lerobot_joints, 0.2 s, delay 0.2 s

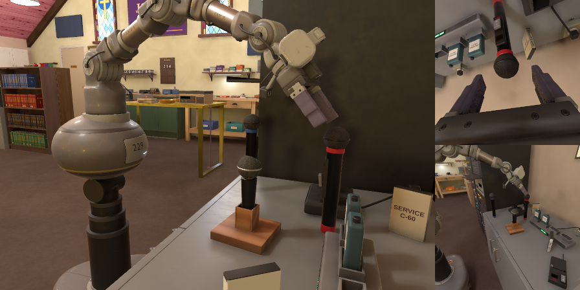R joints 17 58 -4 57 6 26 -4, 776 -257 165, 59 -20 -78, 33 95 0, 78. Torso joints 161. Camera 736 -914 233, -28 94 -20, 96 29 1
{"j1.pos": 17.3, "j2.pos": 58.4, "j3.pos": -3.7, "j4.pos": 57.2, "j5.pos": 6.1, "j6.pos": 25.8, "j7.pos": -3.7, "grip.pos": 83, "t1.pos": 160.8}

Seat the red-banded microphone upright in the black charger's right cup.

{"j1.pos": 17.5, "j2.pos": 61.2, "j3.pos": -3.7, "j4.pos": 53.6, "j5.pos": 6.2, "j6.pos": 26.5, "j7.pos": -3.6, "grip.pos": 83, "t1.pos": 160.8}
